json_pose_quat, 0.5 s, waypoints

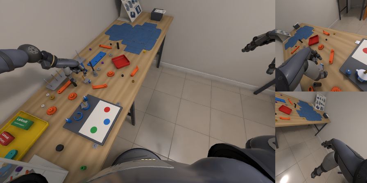R 379 -478 1128, 0 0 -100, 100 0 0, 96, tips 15 -12 123, 21 106 124, 4 106 125, -13 107 122, -28 104 102. L 583 258 915, -14 -11 -98, -61 79 0, 29, tips 15 -16 124, 15 -77 125, 6 -43 74, -10 -40 66, -21 -39 59. Base. Camera 121 -10 1394, 55 -8 -83, -14 -99 0
{"right": {"position": [0.379, -0.478, 1.128], "rotation": [0.000, -0.707, -0.707, 0.000], "gripper": 0.096, "thumb": [0.015, -0.012, 0.123], "index": [0.021, 0.106, 0.124], "middle": [0.004, 0.106, 0.125], "ring": [-0.013, 0.107, 0.122], "little": [-0.028, 0.104, 0.102]}, "left": {"position": [0.583, 0.258, 0.915], "rotation": [0.086, 0.322, -0.942, 0.029], "gripper": 0.029, "thumb": [0.015, -0.016, 0.124], "index": [0.015, -0.077, 0.125], "middle": [0.006, -0.043, 0.074], "ring": [-0.010, -0.040, 0.066], "little": [-0.021, -0.039, 0.059]}, "base": [0.000, 0.000, 0.000]}

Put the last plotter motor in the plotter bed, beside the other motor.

{"right": {"position": [0.379, -0.479, 1.128]}, "left": {"position": [0.639, 0.263, 0.904], "rotation": [0.111, 0.410, -0.904, 0.054], "thumb": [0.015, -0.017, 0.124], "middle": [0.006, -0.044, 0.073]}}
